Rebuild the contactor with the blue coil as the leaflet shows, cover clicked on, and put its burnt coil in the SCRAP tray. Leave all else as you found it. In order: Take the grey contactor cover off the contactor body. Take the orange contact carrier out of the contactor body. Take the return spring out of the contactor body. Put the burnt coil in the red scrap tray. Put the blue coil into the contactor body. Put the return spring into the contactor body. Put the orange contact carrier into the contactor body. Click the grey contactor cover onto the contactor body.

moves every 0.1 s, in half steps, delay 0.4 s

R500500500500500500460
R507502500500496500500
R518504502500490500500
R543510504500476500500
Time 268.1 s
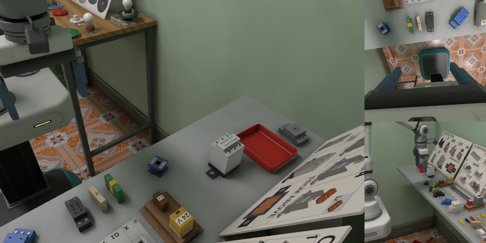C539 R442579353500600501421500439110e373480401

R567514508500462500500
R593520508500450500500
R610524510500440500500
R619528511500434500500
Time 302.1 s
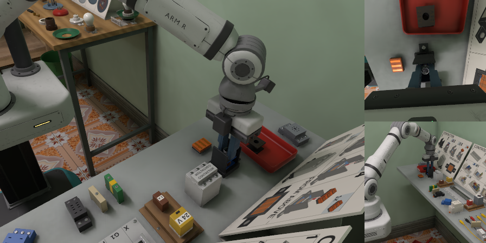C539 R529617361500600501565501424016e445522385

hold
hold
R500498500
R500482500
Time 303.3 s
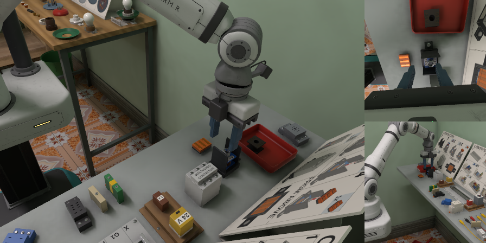C539 R525609365500600501565500424046e442517387

R493548507
R500532500500500500500
R500514500
hold
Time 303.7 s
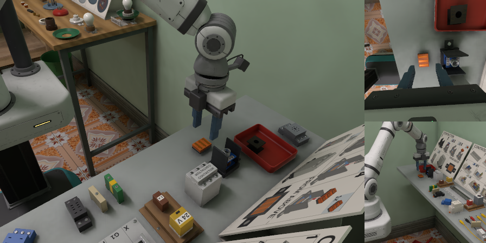C539 R516613375500600501565501424046e436509392

hold
hold
R501514498
R501528498
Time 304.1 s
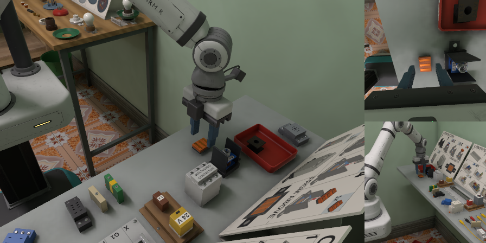C539 R516619376500600501565501424046e437511392

R500538500
R500534500500500500478
R500522500
R500510500
R500502500
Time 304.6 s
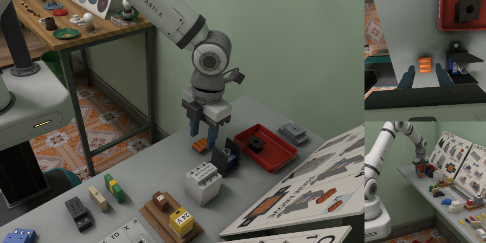C539 R516622375500600501565501424046e439512391

hold
hold
R500500500500500500491
hold
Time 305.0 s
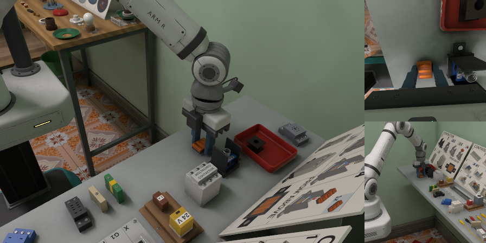C539 R516626375500600501565501424030e440514391

R500498500
R500488500
R500472500
R502444497
R508424491
R521418475
R534426460
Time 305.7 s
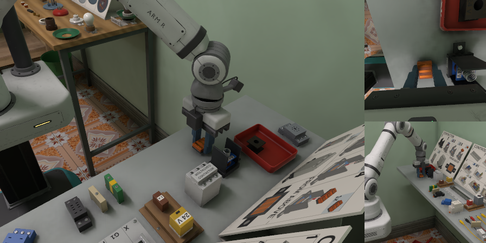C539 R516625375500600501565501424029e440514391

R548456445
R553486441500498500500
R542508451
R527514470
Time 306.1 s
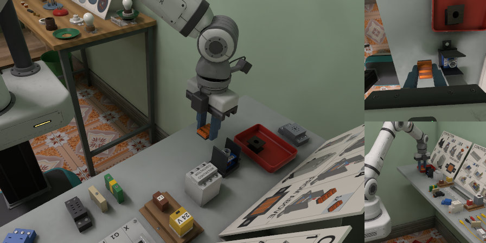C539 R519610372500600501565501424029e437510391

R510508488
hold
hold
hold
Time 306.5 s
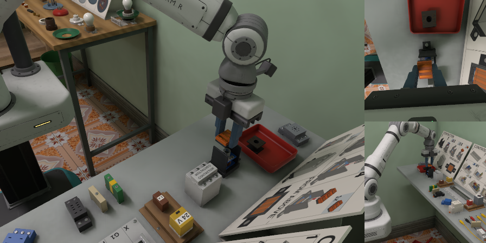C539 R528608362500600502566501424029e442517386

hold
R499506502
R499510502
R499516502
R500516500
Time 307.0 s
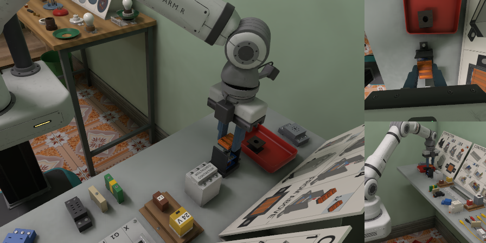C539 R529609361500600501566501424029e443519385

R500516500
R500512500
R500510500
R500508500
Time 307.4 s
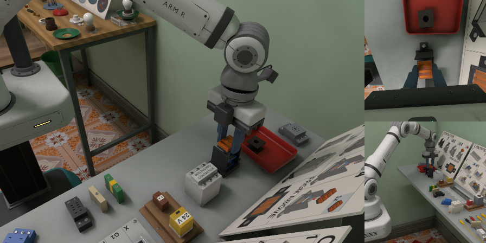C539 R529611361500600501566501424029e444520385

hold
hold
R500502500500502500514
hold
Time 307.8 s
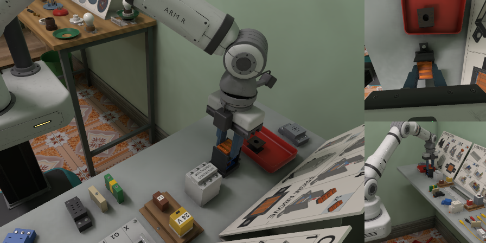C539 R529614361500600501566501424029e444521385

hold
hold
R500496500
R500482500
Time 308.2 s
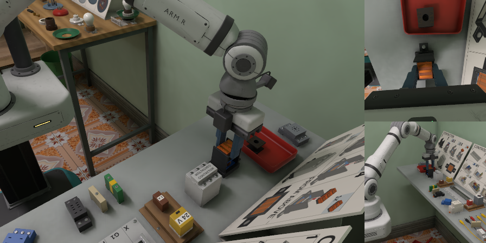C539 R529614361500600501565501424036e444521385

R495466497500500500527
R481458478
R462462451
R446476426
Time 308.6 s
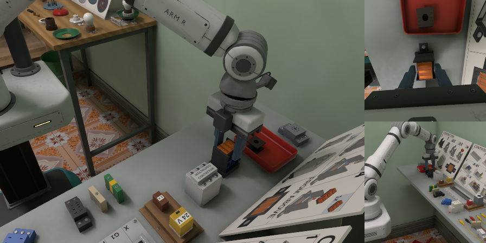C539 R529614361500600501565501424043e445521385

R436490415500498500500
R446498429
R462500451
R483500479
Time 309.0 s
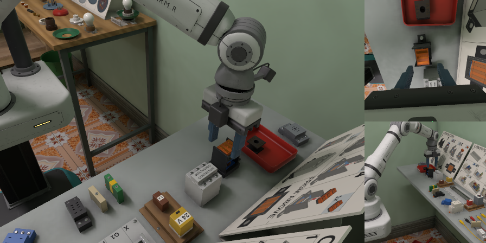C539 R524607355500600501565501424058e441517383

R493500493499500502500
R500500500
hold
hold
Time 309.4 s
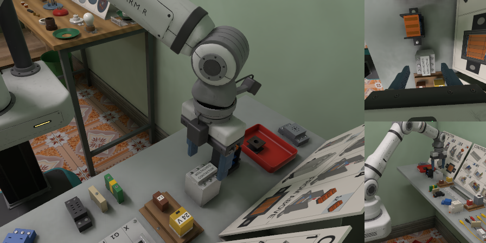C539 R514606342501600501566501424070e434512377

R502512501
R502528501
R502550501
R500560500
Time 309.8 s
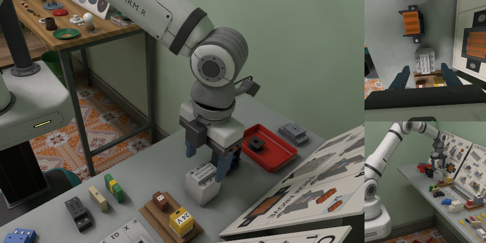C539 R514606342500600501566501424070e434512377

R500556500
R500540500500500500472
R500520500
R500508500
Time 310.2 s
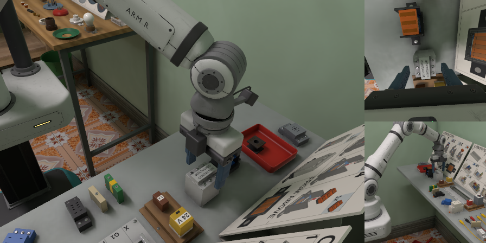C539 R514613342500600501565501424070e436514376

R500502500
hold
hold
hold
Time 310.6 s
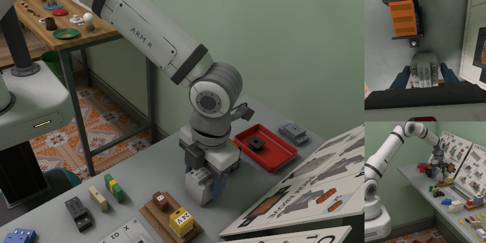C539 R514620342500600501565501424063e438517375

hold
R500498500
R500486500
R501468503
R504436508
R511414517
R525410535
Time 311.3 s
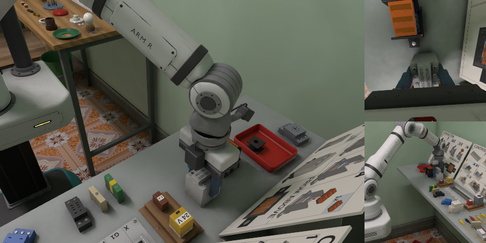C539 R514620342500600501565501424050e438517375

R539426557
R553458573
R557488578
R544508560
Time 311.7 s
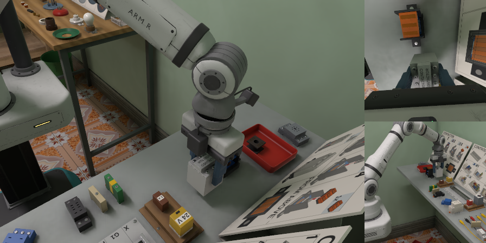C539 R515610343500600501566501424050e436514377

R528512538
R512508515
hold
R500500500
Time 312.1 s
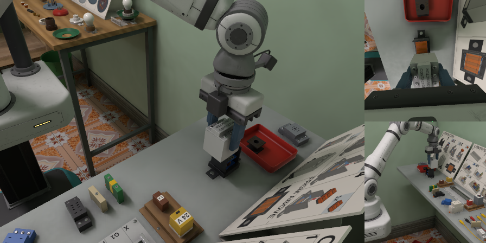C539 R525600356500600501566501424050e439515384

hold
hold
hold
R500504500
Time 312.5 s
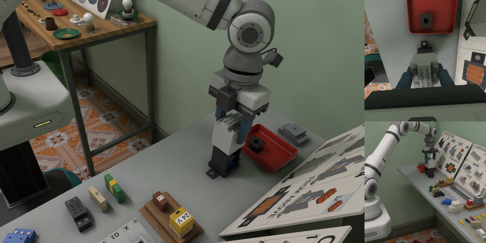C539 R529602361500600501566501424050e442517386

R500510500
R500516500
R500518500
R499530502
R500542500
R502552501
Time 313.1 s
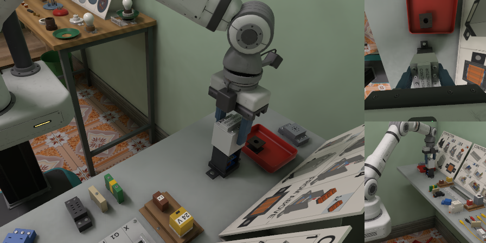C539 R529603361500600501566501424050e442517385

R500552500
R500542500
R500528500
R500522500
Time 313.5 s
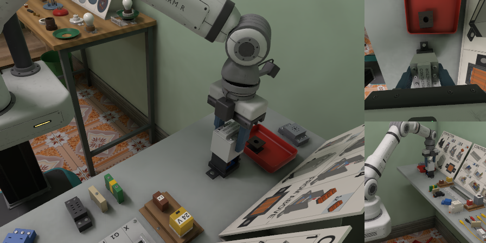C539 R529609361500600501566501424050e443519385

R500530500
R500532500
R500528500500500500500
R500520500
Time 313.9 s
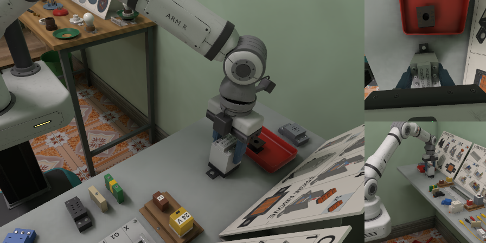C539 R529617361500600501565501424050e445522385

R500512500
R500504500
R500496500
R500494500
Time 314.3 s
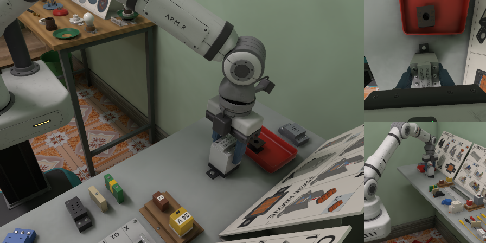C539 R528617361500600501565500424050e446522385

hold
hold
R500494500500500500514
hold
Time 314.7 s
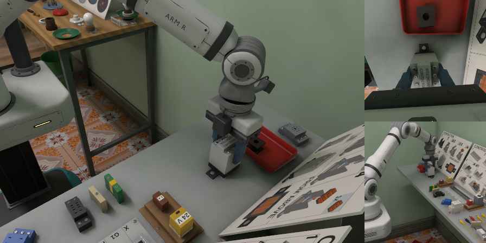C539 R529617361500600501566500424050e445522385

hold
hold
hold
hold
R500496500
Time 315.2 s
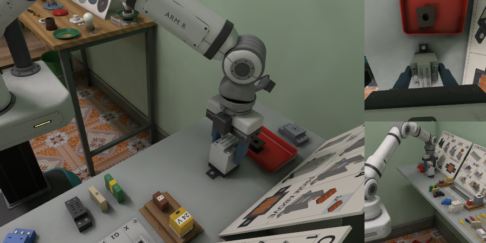C539 R529616361501600501565500424063e445521385

R500490500
R500474500
R499458502
R496432502500500500540
R489404502500500500540
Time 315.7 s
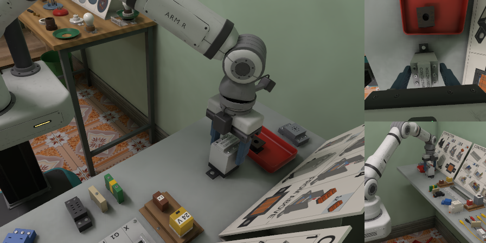C539 R529616361500600501566500424064e445521385

R473392509500500500540
R451398516500500500540
R444426520500500500537
R451454516
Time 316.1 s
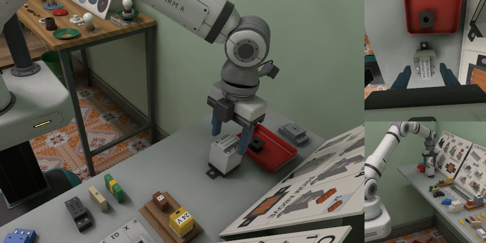C539 R528606362500600501566500424064e443519385

R467482510
R485494505501500503500
hold
hold
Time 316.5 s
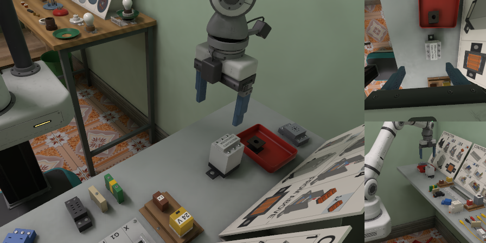C539 R519587364501600501566500424096e433507388

hold
hold
hold
hold
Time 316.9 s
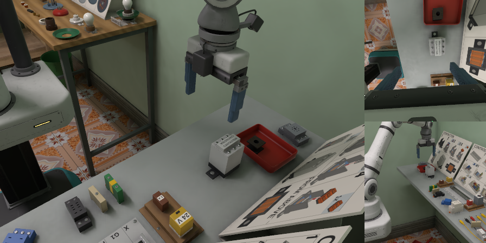C539 R517586365500600501566501424110e429503389

hold
R500500500
hold
hold
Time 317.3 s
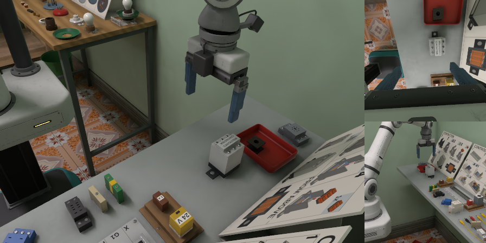C539 R517586365500600501566501424110e429503389

hold
hold
hold
hold
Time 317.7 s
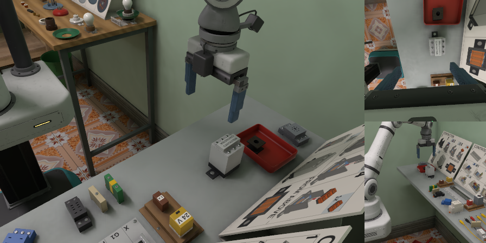C539 R517586365500600501566501424110e429503389

done
